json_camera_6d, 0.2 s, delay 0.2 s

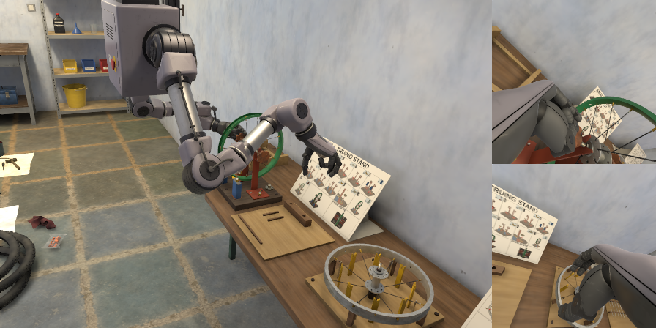R 227 23 1181, -6 90 43, 99 2 10, 64, tips 14 7 124, 24 86 125, 5 87 126, -11 40 66, -27 38 60. L -12 -142 1771, 61 42 -67, -74 -1 -67, 0, tips 21 -44 80, 21 -53 126, 5 -43 74, -11 -40 66, -27 -37 60. Base. Camera 871, 6 -90 -42
{"right": {"position": [0.227, 0.023, 1.181], "rotation": [-0.086, -0.431, 0.898, 0.995, 0.016, 0.103], "gripper": 0.064, "thumb": [0.014, 0.007, 0.124], "index": [0.024, 0.086, 0.125], "middle": [0.005, 0.087, 0.126], "ring": [-0.011, 0.040, 0.066], "little": [-0.027, 0.038, 0.060]}, "left": {"position": [-0.012, -0.142, 1.771], "rotation": [0.290, -0.908, -0.302, -0.739, -0.013, -0.674], "gripper": 0.000, "thumb": [0.021, -0.044, 0.080], "index": [0.021, -0.053, 0.126], "middle": [0.005, -0.043, 0.074], "ring": [-0.011, -0.040, 0.066], "little": [-0.027, -0.037, 0.060]}, "base": [0.000, 0.000, 0.000]}

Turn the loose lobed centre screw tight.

{"right": {"position": [0.227, 0.023, 1.181], "rotation": [-0.085, -0.430, 0.899, 0.995, 0.017, 0.102], "gripper": 0.065, "thumb": [0.014, 0.007, 0.124], "index": [0.024, 0.085, 0.125], "middle": [0.005, 0.087, 0.126], "ring": [-0.012, 0.040, 0.066], "little": [-0.027, 0.038, 0.060]}, "left": {"position": [-0.046, -0.123, 1.762], "rotation": [0.290, -0.909, -0.298, -0.740, -0.015, -0.673], "gripper": 0.000, "thumb": [0.021, -0.045, 0.081], "index": [0.020, -0.044, 0.124], "middle": [0.005, -0.043, 0.074], "ring": [-0.011, -0.040, 0.067], "little": [-0.027, -0.037, 0.060]}, "base": [0.000, 0.000, 0.000]}
